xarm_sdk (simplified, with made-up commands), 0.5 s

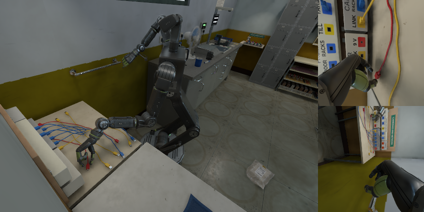R 445 -218 247, 67 -7 -73, 9 100 -1, 13, tips 15 27 125, 15 67 125, 6 44 74, -10 40 66, -22 39 59. L 387 624 29, -32 61 -73, -88 -47 -1, 13, tips 15 -27 124, 16 -66 125, 6 -43 74, -10 -40 66, -21 -39 60. Base. Camera 11 1014 763, 5 -80 -59, -99 -13 9
right.set_servo_cartesian([445.1, -218.0, 247.4, -179.4, 42.7, 175.0])
right.set_gripper_position(117)
right.move_thumb(15.4, 27.1, 124.8)
right.move_index(15.3, 66.9, 125.4)
right.move_middle(6.4, 43.6, 74.0)
right.move_ring(-10.2, 40.1, 65.8)
right.move_little(-21.6, 39.4, 59.4)
left.set_servo_cartesian([386.8, 624.2, 28.7, -179.3, 43.1, -61.2])
left.set_gripper_position(112)
left.move_thumb(15.3, -27.1, 124.3)
left.move_index(15.5, -66.4, 125.3)
left.move_middle(6.4, -43.0, 73.9)
left.move_ring(-9.7, -40.2, 66.0)
left.move_little(-21.1, -38.8, 59.7)
base.move(0.0, 0.0, 0.0)

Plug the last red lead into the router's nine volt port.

right.set_servo_cartesian([445.6, -218.1, 247.4, -179.3, 42.7, 175.1])
right.set_gripper_position(113)
right.move_thumb(15.4, 27.5, 124.3)
right.move_index(15.1, 66.6, 125.1)
right.move_middle(6.3, 43.4, 73.8)
right.move_ring(-10.3, 40.1, 65.6)
right.move_little(-21.4, 39.4, 59.5)
left.set_servo_cartesian([387.5, 623.9, 11.7, -179.4, 43.0, -61.6])
left.set_gripper_position(106)
left.move_thumb(15.1, -27.1, 124.3)
left.move_index(15.1, -66.5, 125.3)
left.move_middle(6.3, -43.2, 73.3)
left.move_ring(-9.7, -40.3, 66.0)
left.move_little(-20.9, -38.7, 59.8)
base.move(0.0, 0.1, 0.0)
